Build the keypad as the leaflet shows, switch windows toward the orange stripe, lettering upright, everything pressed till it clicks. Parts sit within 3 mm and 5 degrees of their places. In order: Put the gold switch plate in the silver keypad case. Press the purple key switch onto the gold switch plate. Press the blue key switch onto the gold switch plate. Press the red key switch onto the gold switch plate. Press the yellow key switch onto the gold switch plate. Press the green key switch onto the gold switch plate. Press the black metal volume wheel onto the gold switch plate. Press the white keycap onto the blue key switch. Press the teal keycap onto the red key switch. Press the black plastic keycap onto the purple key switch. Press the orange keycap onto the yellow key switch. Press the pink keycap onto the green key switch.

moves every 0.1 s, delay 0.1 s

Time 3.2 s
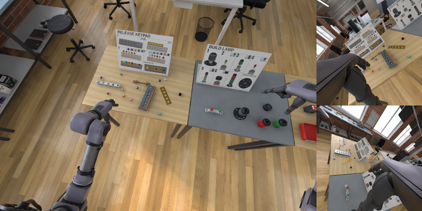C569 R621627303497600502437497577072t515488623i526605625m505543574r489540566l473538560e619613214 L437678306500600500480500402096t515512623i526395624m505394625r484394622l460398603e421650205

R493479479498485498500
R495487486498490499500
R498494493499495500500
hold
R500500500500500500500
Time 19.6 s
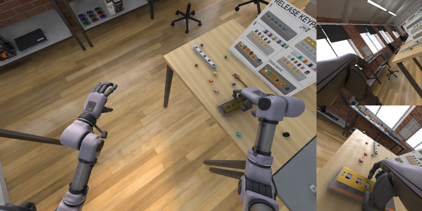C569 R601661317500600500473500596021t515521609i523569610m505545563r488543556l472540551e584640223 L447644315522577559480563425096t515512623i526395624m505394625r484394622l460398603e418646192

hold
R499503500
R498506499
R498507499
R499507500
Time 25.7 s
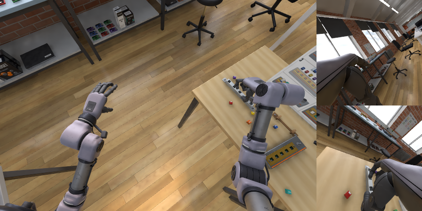C569 R603655327500600500486500599023t516520608i523573610m505544574r489540566l473538560e579637234 L447644315522577559480563425096t515512623i526395624m505394625r484394622l460398603e418646192

R502500511500504500500
R504500523500509500500
R506499539500514500500
R508501549500516500500
R509507553500517499500
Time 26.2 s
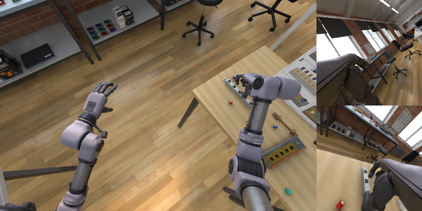C569 R605656338500600500500500600023t516520608i523573610m505544574r489540566l473538560e575630247 L447644315522577559480563425096t515512623i526395624m505394625r484394622l460398603e418646192

R509515551501517499500
R507519541501516499500
R505518528501513499500
R502512515
R500506506501503499500
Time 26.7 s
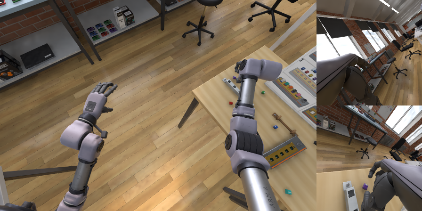C569 R608663358499600499526501597023t516520608i523573610m505544574r489540566l473538560e570617262 L447644315522577559480563425096t515512623i526395624m505394625r484394622l460398603e418646192

R500501501
hold
hold
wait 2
R501500500
hold
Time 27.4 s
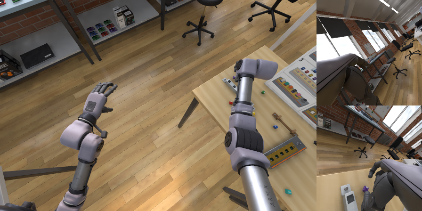C569 R608664359500600500527500596023t516520608i523573610m505544574r489540566l473538560e570617262 L447644315522577559480563425096t515512623i526395624m505394625r484394622l460398603e418646192

R501500500
hold
hold
R503504499500505500500t500504500i500497500
R505508498500509500500t500506500i500495500
R504511498500510500500t500505500
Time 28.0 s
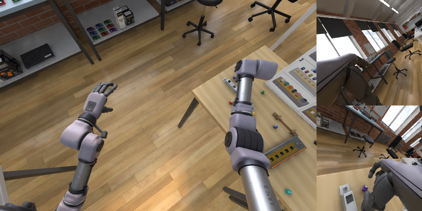C569 R610665359500600500533500594019t516523608i523570610m505544574r489540566l473538560e569617262 L447644315522577559480563425096t515512623i526395624m505394625r484394622l460398603e418646192

R501510499500508500500i500495500
R500508500500505499500i500495500
R500506500i500495500
Rt500501500i500495500
R500501500500500500500t500503500i500495500
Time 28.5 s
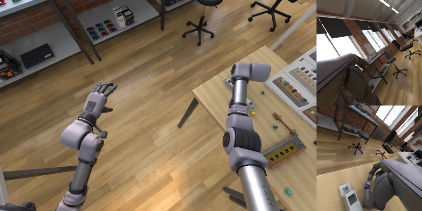C569 R610669359501600500540500592012t516526608i522563610m505544574r489540566l473538560e568617262 L447644315522577559480563425096t515512623i526395624m505394625r484394622l460398603e418646192

Rt500504500i500495500
Rt500504500i500495500
Rt500504500i500495500
Rt500503500i500495500
Rt500504500i500495500
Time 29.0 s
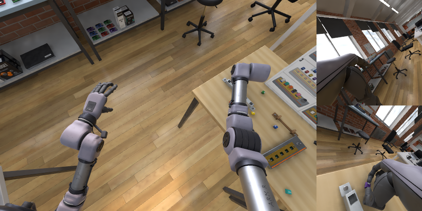C569 R610669359501600500540500592004t516531609i522556610m505544574r489540566l473538560e568617262 L447644315522577559480563425096t515512623i526395624m505394625r484394622l460398603e418646192

Rt500501499i500498499l500500499
Rt501505497i500496496m500500497r500500498l500500498
Rt501508495i500493494r500500497l500500497
Rt501508496m500500497
Rt500509496i499491495m500500497r500500497l500500498
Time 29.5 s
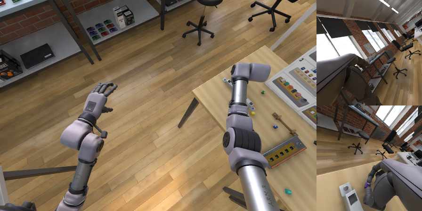C569 R610669359501600500540500592004t516531608i522556609m505544572r489540564l473538557e568617262 L447644315522577559480563425096t515512623i526395624m505394625r484394622l460398603e418646192

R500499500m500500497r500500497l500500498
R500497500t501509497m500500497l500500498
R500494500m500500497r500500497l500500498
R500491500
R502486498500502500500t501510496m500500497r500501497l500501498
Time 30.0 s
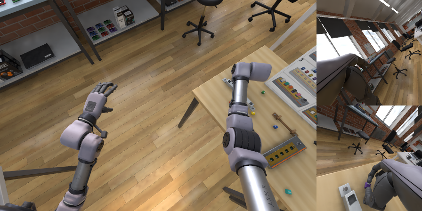C569 R610667359501600500540499592004t516531609i522555610m505544567r489540559l473538554e568617262 L447644315522577559480563425096t515512623i526395624m505394625r484394622l460398603e418646192

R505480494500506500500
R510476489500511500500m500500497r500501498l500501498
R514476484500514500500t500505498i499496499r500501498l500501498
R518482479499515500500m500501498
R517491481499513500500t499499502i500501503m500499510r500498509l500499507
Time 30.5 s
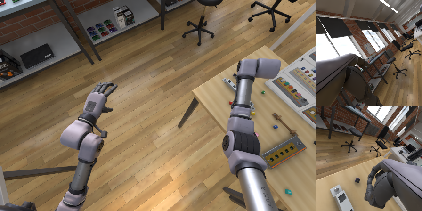C569 R616656352501600500556499583000t516539606i521549607m505544563r488542556l472539551e569621259 L447644315522577559480563425096t515512623i526395624m505394625r484394622l460398603e418646192

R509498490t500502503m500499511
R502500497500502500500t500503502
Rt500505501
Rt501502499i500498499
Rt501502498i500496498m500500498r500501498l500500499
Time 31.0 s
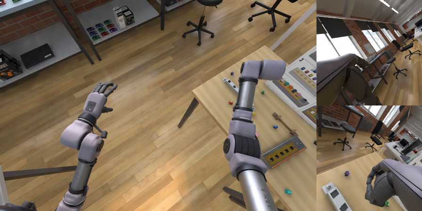C569 R618655349501600500561500579000t515540609i521551610m505543574r489540566l473538559e570622257 L447644315522577559480563425096t515512623i526395624m505394625r484394622l460398603e418646192

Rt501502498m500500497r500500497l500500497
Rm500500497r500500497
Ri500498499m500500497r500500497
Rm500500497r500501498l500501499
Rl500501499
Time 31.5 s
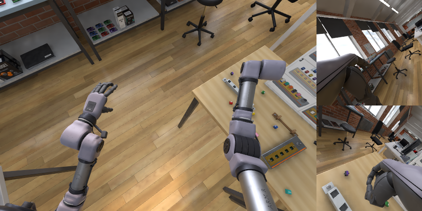C569 R618655349501600500561500579000t515540609i521550609m505543570r489540561l473538556e570622257 L447644315522577559480563425096t515512623i526395624m505394625r484394622l460398603e418646192

hold
hold
R505500496500498500500t500500499i500501499
R512500491500495501500t500492501i501510501m500500502r500500502l500499502
R513500490500495501500t500485500i502518501m500500505r500499504l500499504
R507500494500497500500t500484500i502519501m500500505r500499505
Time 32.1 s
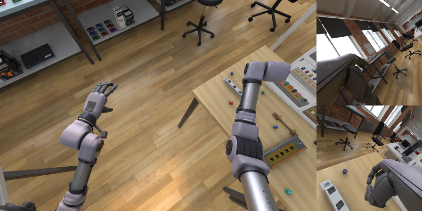C569 R621655347500600500557500582003t515533609i522559610m505543571r489541563l473538557e573623255 L447644315522577559480563425096t515512623i526395624m505394625r484394622l460398603e418646192

Ri501512500
hold
hold
hold
B500499502
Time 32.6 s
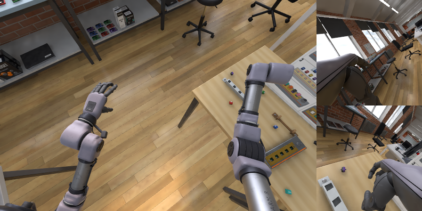C569 R622655346500600500557500582020t515522608i523570610m505543574r489540566l473538559e574624254 L447644315522577559480563425096t515512623i526395624m505394625r484394622l460398603e418646192

B499495512
B499487529
B498478546
B498472558
B498469564
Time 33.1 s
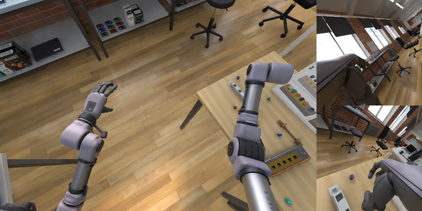C569 R622655346500600500557500582020t515522608i523570610m505543574r489540566l473538559e574624255 L447644315522577559480563425096t515512623i526395624m505394625r484394622l460398603e418646192

B499471561
B499477550
B499486531
hold
hold
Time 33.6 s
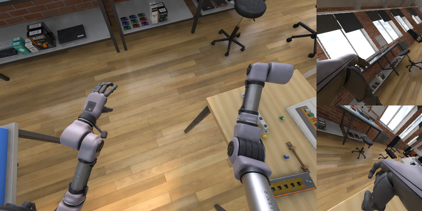C569 R622655346500600500557500582020t515522608i523570610m505543574r489540566l473538559e574624255 L447644315522577559480563425096t515512623i526395624m505394625r484394622l460398603e418646192

hold
hold
hold
hold
hold
R506500495500497500500
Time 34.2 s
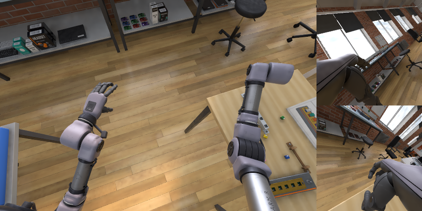C569 R622655346500600500557500582020t515522608i523570610m505543574r489540566l473538559e574624254 L447644315522577559480563425096t515512623i526395624m505394625r484394622l460398603e418646192

R512500490500494500500
R520500484500492500500
R523500482500490500500
R521500483500491500500
R516501487500493501500
